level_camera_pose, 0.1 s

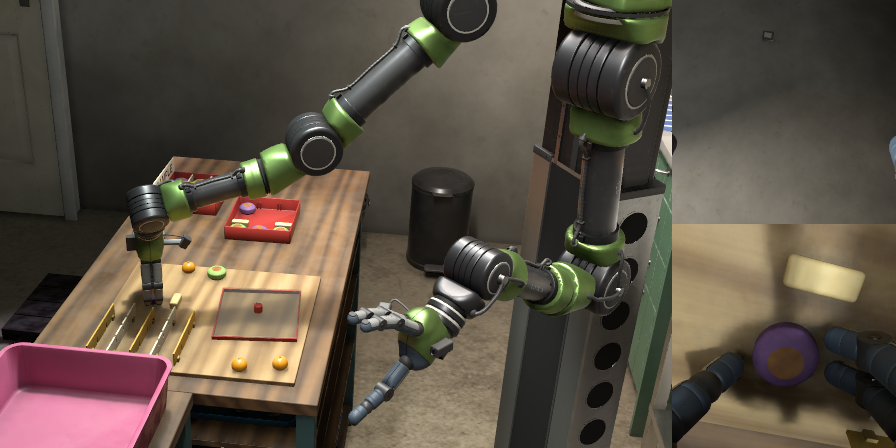R -356 988 1638, 0 100 0, 23 0 -97, 49, tips 0 -33 146, 12 32 147, -12 32 146. L 54 689 960, -74 0 -67, 0 100 0, 126, tips 0 75 145, 12 -74 147, -12 -74 147. Base. Camera 1023, 1 45 89, 100 -3 0
R411747659500600500523500403049t500500500i500500500m500500500 L514672490426500433500600500126t500500500i500500500m500500500 B500500500

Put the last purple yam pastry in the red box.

R411748660
